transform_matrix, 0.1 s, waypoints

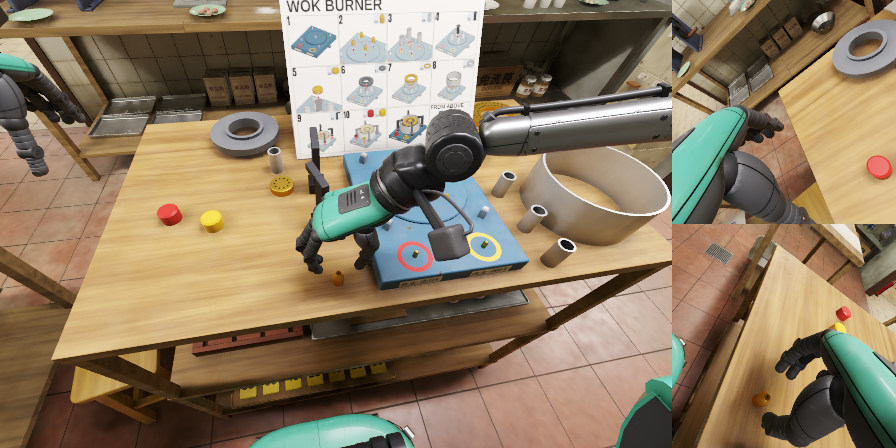R 362 -64 59, -2 0 -100, 17 99 0, 45, tips 15 17 124, 23 77 126, 6 77 125, -10 40 66, -21 39 60. L 542 298 178, 0 0 -100, -100 -2 0, 96, tips 15 12 123, 21 -106 124, 4 -106 125, -13 -107 122, -28 -104 102. Base. Head -10 42. Camera 148 -14 422, 61 -13 -78, -17 -99 3
right matrix: -0.985 0.170 -0.016 0.362 0.170 0.985 0.000 -0.064 0.016 -0.002 -1.000 0.059; gripper: 0.045; thumb: 0.015 0.017 0.124; index: 0.023 0.077 0.126; middle: 0.006 0.077 0.125; ring: -0.010 0.040 0.066; little: -0.021 0.039 0.060
left matrix: 0.015 -1.000 -0.001 0.542 -1.000 -0.015 -0.002 0.298 0.002 0.001 -1.000 0.178; gripper: 0.096; thumb: 0.015 0.012 0.123; index: 0.021 -0.106 0.124; middle: 0.004 -0.106 0.125; ring: -0.013 -0.107 0.122; little: -0.028 -0.104 0.102
base: 0.000 0.000 0.000
head: -0.171 0.741

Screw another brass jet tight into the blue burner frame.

right matrix: -0.985 0.171 -0.016 0.362 0.171 0.985 0.000 -0.064 0.015 -0.003 -1.000 0.044; gripper: 0.033; thumb: 0.015 0.023 0.124; index: 0.023 0.071 0.126; middle: 0.007 0.072 0.125; little: -0.021 0.039 0.059
left matrix: 0.000 -1.000 -0.001 0.543 -1.000 0.000 0.000 0.297 0.000 0.001 -1.000 0.179
base: 0.000 -0.001 0.000
